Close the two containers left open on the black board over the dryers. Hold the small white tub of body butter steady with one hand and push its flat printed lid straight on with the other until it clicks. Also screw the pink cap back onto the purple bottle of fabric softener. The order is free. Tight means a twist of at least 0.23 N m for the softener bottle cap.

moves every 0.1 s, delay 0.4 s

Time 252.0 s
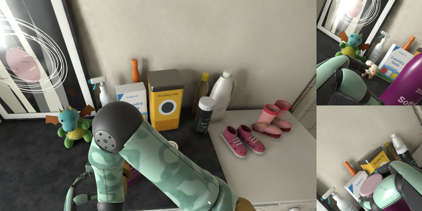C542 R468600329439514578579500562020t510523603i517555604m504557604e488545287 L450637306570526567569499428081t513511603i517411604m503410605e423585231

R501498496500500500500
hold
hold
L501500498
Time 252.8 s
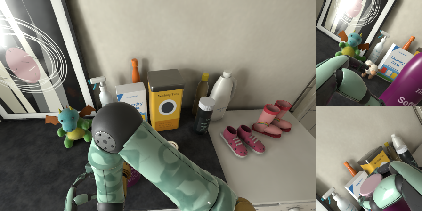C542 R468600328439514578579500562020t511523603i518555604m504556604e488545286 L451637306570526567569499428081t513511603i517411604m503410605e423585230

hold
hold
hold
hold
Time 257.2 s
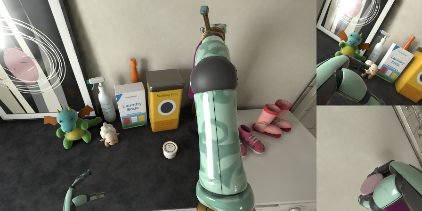C542 R544547407466518592594500534019t511524603i518555603m502557604e523537303 L449637305570526567569499428081t513511603i517411604m503410605e421585228

R497533500
R499537497i500484495
R500537495
R501537494
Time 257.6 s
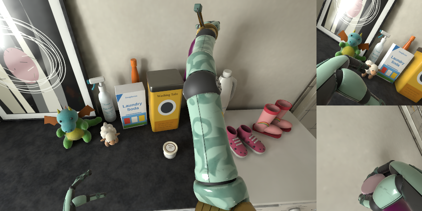C542 R541550417466518592594500534018t512525602i517556604m502556603e522551313 L449637305570526567569499428081t513511603i517411604m503410605e421585228

R501537493
R501537493
R501537494
R501536494
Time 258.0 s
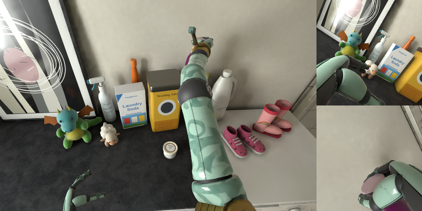C542 R541567419466517593594500534017t512525602i518555604m502556603e521556315 L450637305570526567569499428081t513511603i517411604m503410605e421585228

R502536493
R502536492
R502529492
R502518492
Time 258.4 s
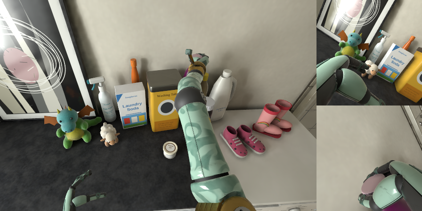C542 R540583419466517593594500534017t512525602i518555604m502555603e520563318 L449637305570526567569499428081t513511603i517411604m503410605e421585228

R502509491t505520493m501494498
R501506490
R501504490
R502502490
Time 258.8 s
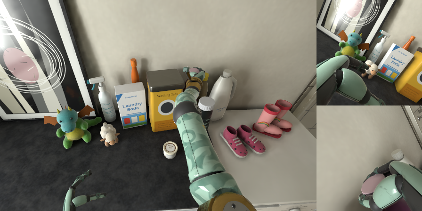C542 R540600420466517593594500534017t512525602i518555604m502555603e520575319 L450637305570526567569499428081t513511603i517411604m503410605e421585228

R502502490t503510497i500493498m500497499
Rt499500500i499500500m499500500
Rt499499500i500501500m500502500
Rt499498500i500502500m500503500
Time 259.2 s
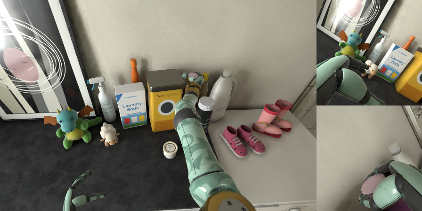C542 R540605420466517593594500535017t512525602i518555604m503555603e521581320 L449637305570526567569499428081t513511603i517411604m503410605e421585228

Rt500498500i500503500m500504500
Rt500491501i500508501m500509501
Rt500479501i499519501m500517501
Rt501476501m501516501
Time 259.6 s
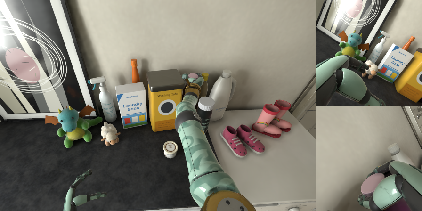C542 R541606421466517592594500535022t512523602i518557604m503557604e522583322 L450637306570526567569500428081t513511603i517411604m503410605e422585231

R501497492m501511500
Rt501495500
Rt500502500m500502500
hold
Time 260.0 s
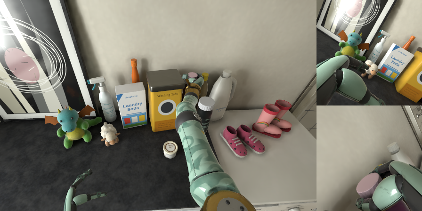C542 R541606421466518592594500534041t512513604i518567605m503567605e522583321 L450637306570526567569499428081t513511603i517411604m503410605e422585229

hold
hold
hold
hold
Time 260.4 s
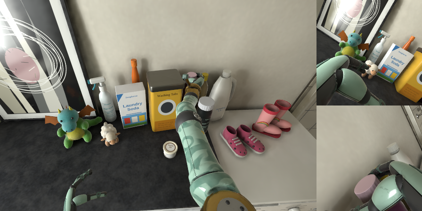C542 R541606421466518592594500534065t513500604i517577605m503578605e522583321 L450637306570526567569500428081t513511603i517411604m503410605e422585230

hold
R504490487
R507483481t500501500m500499500e487475499
R508481477t500493500i500508500m500508500
R509481474t500489499i500511499m500512500
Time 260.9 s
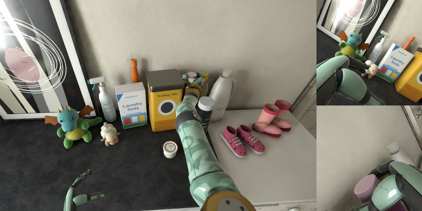C542 R541606421466518592594500534064t513501604i517577605m503578605e522583321 L450637306570526567569499428081t513511603i517411604m503410605e422585230

R511482468t500490499
R515483461i500505499m500505500
R516485457
R516485456
